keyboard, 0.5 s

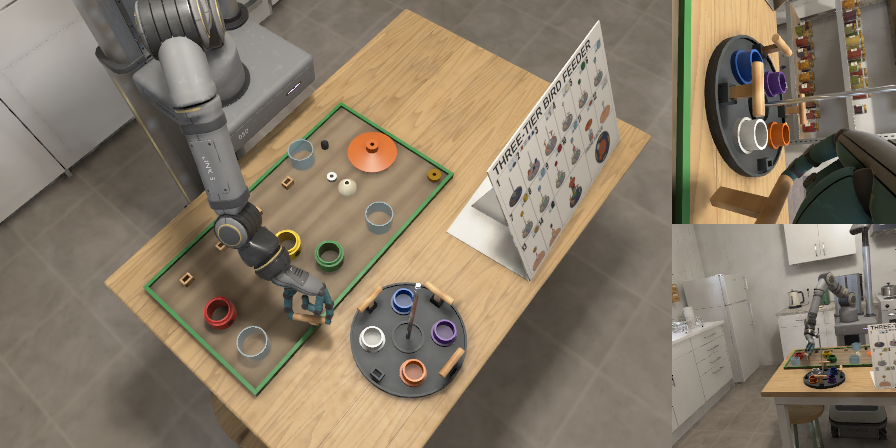R -107 905 296, -2 85 -52, 98 -8 -18, 38, tips 13 5 104, 13 73 105, 5 38 53. Base. Camera 1001, -6 88 47, 100 7 0

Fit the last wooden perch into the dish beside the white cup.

> d67 f2 s54 i2 e19 l3 x15
